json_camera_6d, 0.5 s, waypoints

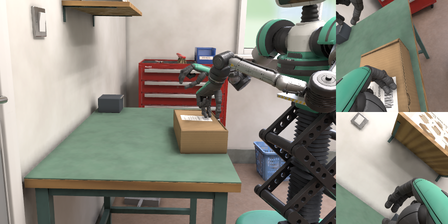R 71 -122 1384, -72 68 12, -69 -70 -21, 16, tips 15 31 124, 23 62 126, 6 62 125, -10 41 66, -21 39 59. L 166 10 1201, 4 100 8, 42 5 -90, 47, tips 15 -16 124, 24 -78 125, 6 -78 125, -10 -40 66, -21 -39 60. Base. Camera 1152, 2 -97 -22
{"right": {"position": [0.071, -0.122, 1.384], "rotation": [0.060, 0.238, -0.969, -0.686, -0.695, -0.214], "gripper": 0.016, "thumb": [0.015, 0.031, 0.124], "index": [0.023, 0.062, 0.126], "middle": [0.006, 0.062, 0.125], "ring": [-0.010, 0.041, 0.066], "little": [-0.021, 0.039, 0.059]}, "left": {"position": [0.166, 0.010, 1.201], "rotation": [0.905, -0.069, 0.421, 0.424, 0.054, -0.904], "gripper": 0.047, "thumb": [0.015, -0.016, 0.124], "index": [0.024, -0.078, 0.125], "middle": [0.006, -0.078, 0.125], "ring": [-0.010, -0.040, 0.066], "little": [-0.021, -0.039, 0.060]}, "base": [0.000, 0.000, 0.000]}

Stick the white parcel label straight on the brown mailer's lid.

{"right": {"position": [0.060, -0.142, 1.404], "rotation": [0.060, 0.238, -0.969, -0.687, -0.695, -0.214], "gripper": 0.063, "thumb": [0.015, 0.006, 0.124], "index": [0.023, 0.088, 0.126], "middle": [0.006, 0.088, 0.125], "ring": [-0.010, 0.040, 0.066], "little": [-0.021, 0.040, 0.060]}, "left": {"position": [0.164, -0.016, 1.161], "rotation": [0.905, -0.073, 0.418, 0.421, 0.039, -0.906], "gripper": 0.081, "thumb": [0.015, 0.000, 0.124], "index": [0.024, -0.095, 0.126], "middle": [0.007, -0.095, 0.125], "ring": [-0.010, -0.040, 0.066], "little": [-0.021, -0.039, 0.060]}, "base": [0.000, 0.000, 0.000]}
